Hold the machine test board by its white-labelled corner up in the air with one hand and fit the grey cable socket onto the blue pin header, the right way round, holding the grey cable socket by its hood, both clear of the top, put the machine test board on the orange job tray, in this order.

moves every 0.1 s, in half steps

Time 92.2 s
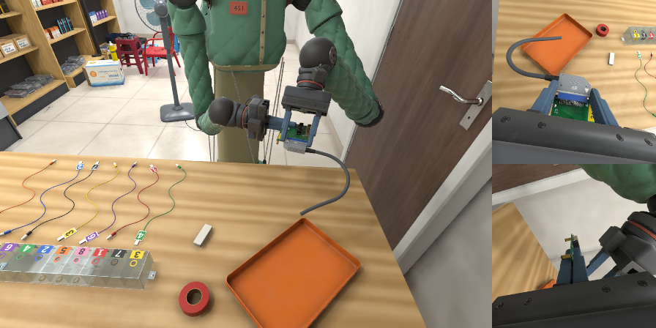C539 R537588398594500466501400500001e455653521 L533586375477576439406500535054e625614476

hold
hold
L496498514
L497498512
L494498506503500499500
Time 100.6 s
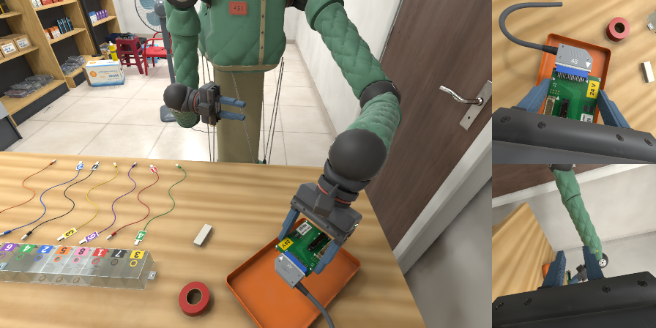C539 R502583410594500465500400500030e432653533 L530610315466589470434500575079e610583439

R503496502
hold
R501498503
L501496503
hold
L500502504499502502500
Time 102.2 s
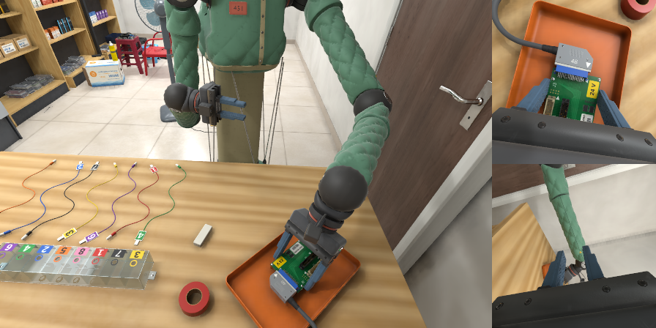C539 R502583410594500465500400500030e432653532 L529632317464588469435500576079e610592445

hold
hold
L499500502500500500515
hold
hold
hold
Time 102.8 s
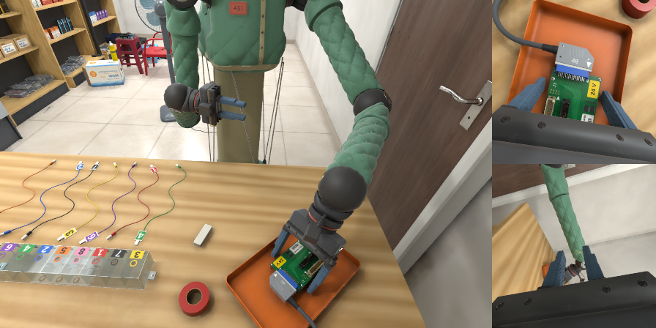C539 R502583410594500465500400500030e432653532 L529632317464588469435500576094e610592445

L501494503
L501488503
L501476503
L503458507e497492493
L508440510e504488493
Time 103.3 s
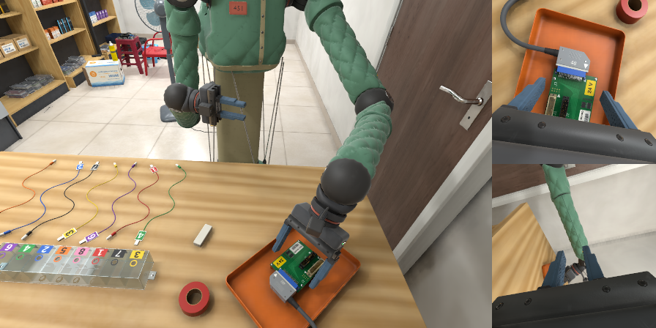C539 R502583410594500465500400500030e432653532 L530626318464588469435500576094e611591445

L517426515
L523418519
L526416523
L524424522
L516442517
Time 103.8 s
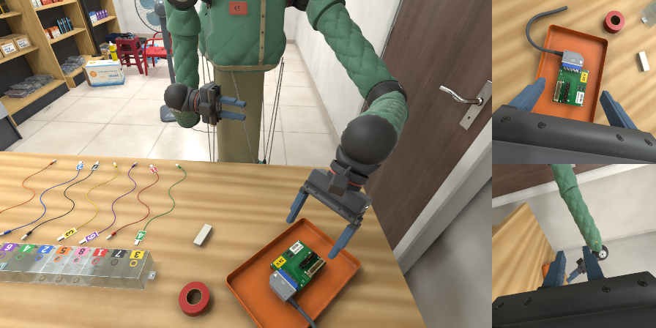C539 R502583410594500465500400500030e432653532 L536606323464588469435500576094e619585445

L510466511
L504484505
hold
hold
L498496503
hold
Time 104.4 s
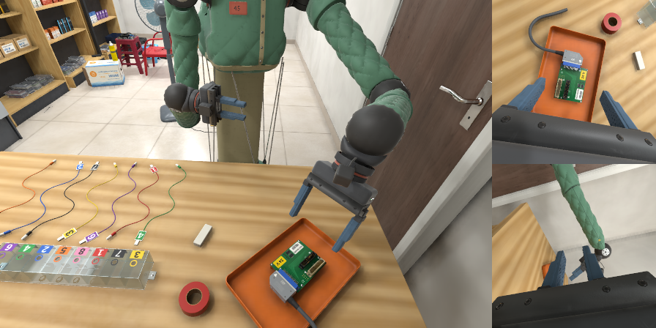C539 R502583410594500465500400500030e432653532 L537603323464588469435500576094e621584445

hold
hold
hold
hold
L499496502
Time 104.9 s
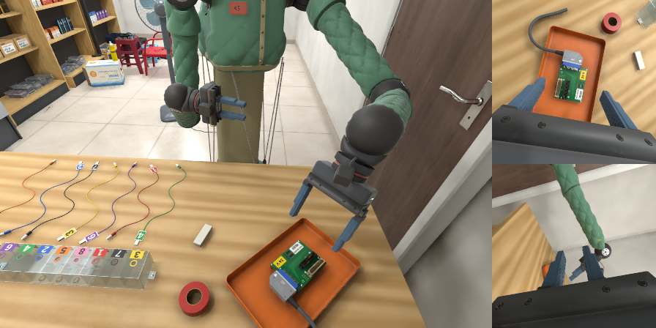C539 R502583410594500465500400500030e432653532 L537603323464588469435500576094e621584445

hold
hold
hold
hold
hold
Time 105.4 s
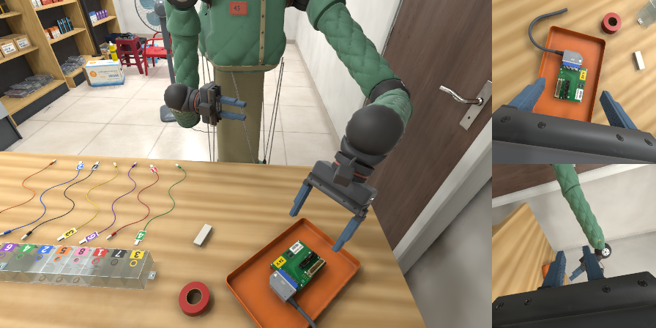C539 R502583410594500465500400500030e432653532 L537603323464588469435500576094e621584445

done
